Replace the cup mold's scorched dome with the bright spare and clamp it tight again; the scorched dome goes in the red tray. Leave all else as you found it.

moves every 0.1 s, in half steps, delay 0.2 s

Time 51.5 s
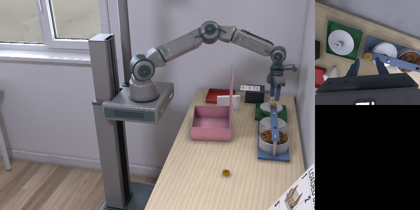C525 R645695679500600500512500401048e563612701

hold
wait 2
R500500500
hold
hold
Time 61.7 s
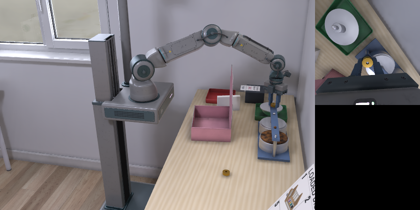C525 R644706678500600500577500437031e565614697

R500500498498376502500
R500500498498376502500
R500500498498376502500
R500500498500376502500
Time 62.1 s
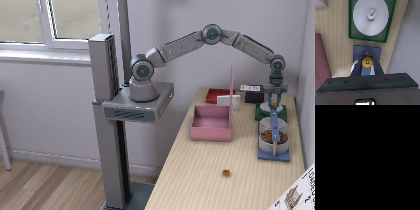C525 R644706678500600499598500517031e565612692

R500500498498376502500
R500500498498376502500
R500500498498376502500
R500500498498376502500
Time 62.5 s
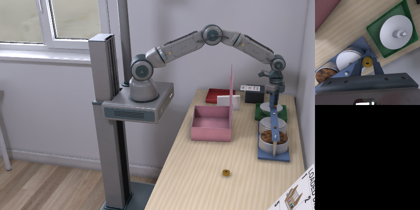C525 R644706678501600500560500580030e564611688

R500500498498376502500
R500500498498376500500
R500500500498376500500
R500500500498374500500
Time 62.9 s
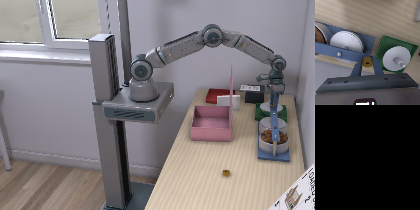C525 R644706678500600500469500595030e564610680

R500500500498376500500
R500500500498376500500
R500500500498376500500
R500500498498376502500
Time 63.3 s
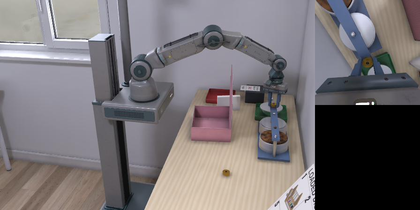C525 R644706678500600500408500539030e564611675

R500502498500376502500
R500502498500376502500
R500502500500376502500
R498502500498376502500
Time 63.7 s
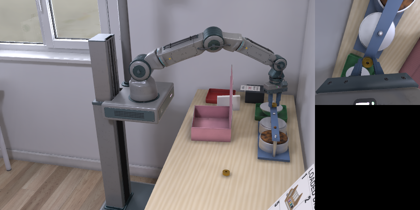C525 R644706678500600500411500455030e563612669

R498502500498376502500
R498502498498376502500
R498502498498384502500
R498502498498424500500
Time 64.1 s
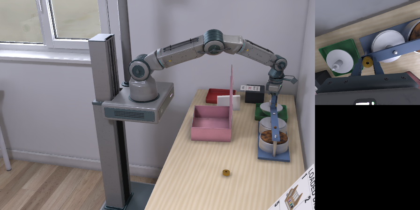C525 R644705678500600500465500406030e563614665

R498502498500468500500
hold
hold
R498502498498514500510
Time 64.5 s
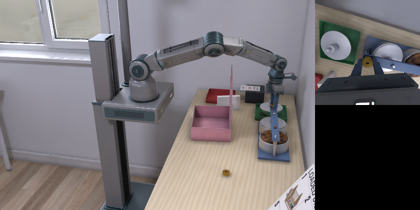C525 R644705678501600500509500400030e563616662

R498502498500532500500
R500500500500570500500
R500498500500602500500
R500498502500620500500
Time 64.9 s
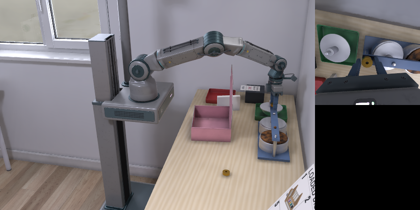C525 R644706678501600500495500400040e563615662

R500500502502624498500
R500500500502624498500
R500498500500624498500
R500498500500624500500
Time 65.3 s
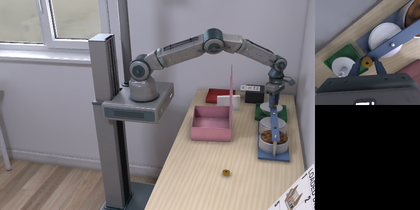C525 R644706678501600500417500444040e563613668

R500500500500624500500
R500500500502624500500
R500500500502624498500
R500498500500624498500
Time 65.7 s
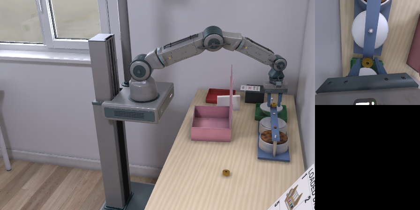C525 R644706678500600500403500526040e564611674

R500498500500624500500
R500498500502624500500
R500500500502624498500
R500500500500624498500
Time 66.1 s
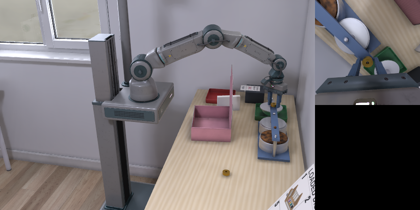C525 R644706678500600500457500590040e564610679

R500500500500624500500
R500500500502624500500
R498500500502624500500
R498500500500624498500
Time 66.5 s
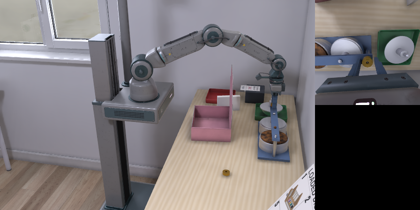C525 R644706678500600500540500592040e564611685

R500500500500622498500
R500500500502622498500
R500500498502624500500
R500500500502624500500
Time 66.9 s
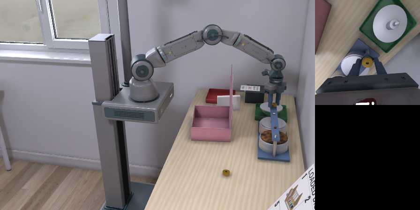C525 R644706678500600500595500531040e564611691

R500500502500624498500
R500500500500624498500
R498498500500624498500
R500500498502624500500
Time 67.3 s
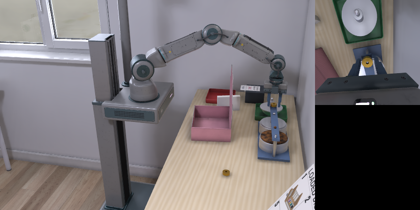C525 R644706678500600500585500448040e565613696

R500500500502624500500
R500500500502624498500e502516528
R500498502500616498500
R498500500500576500500
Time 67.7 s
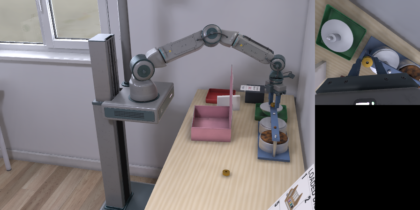C525 R644706678500600500516500401040e565616701

R500500500500532500500
hold
hold
R500500500
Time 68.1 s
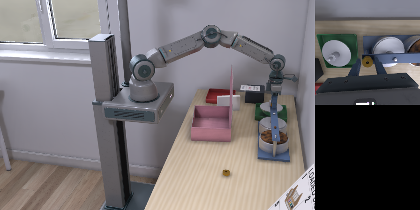C525 R644706678500600500482500402040e565617703

R500500498500492500478
R500500498500480500500
R500500500500452502500
R500500500498414502500
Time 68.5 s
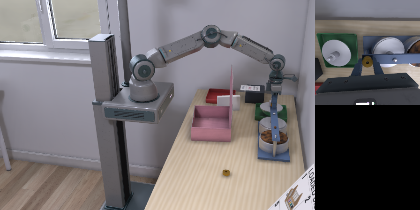C525 R644706678500600500488500401029e565617703

R500500500500388502500
R500500500500378502500
R500500500498376500500
R500500500498374502500
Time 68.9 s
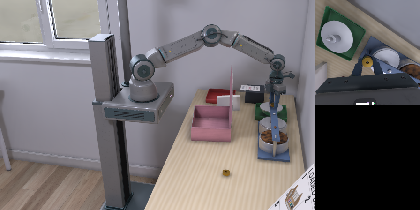C525 R644706678500600500553500415029e565615698

R500500500498376502500
R500500500498376502500
R500500500500376502500
R500500500500376502500
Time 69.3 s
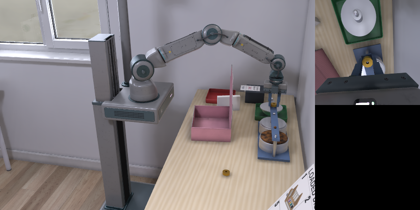C525 R644706678500600500599500485029e565613693

R500500500498376502500
R500500500498376502500
R500500500498376502500
R500500500498376502500
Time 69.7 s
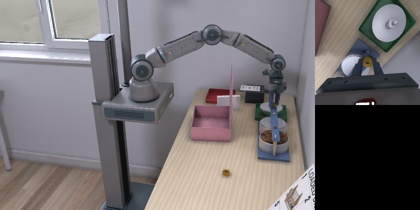C525 R644705678500600500576500565029e564611688

R500500500498376502500
R500500498498376502500
R500500498498376502500
R500500498498376502500
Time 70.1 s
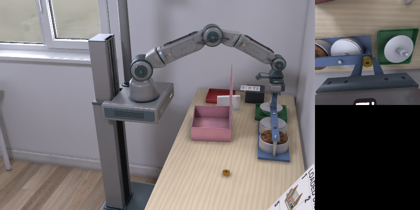C525 R644705678500600501500499600029e564610682

R500502500498376500500
R500502500498376500500
R500502500498376500500
R500502500498376500500
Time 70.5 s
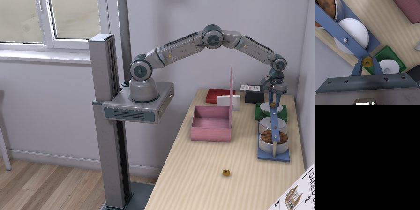C525 R644705678500600501425500566029e564611676

R500502500498376500500
R500502498498374500500
R500502498498374500500
R500502498498376500500
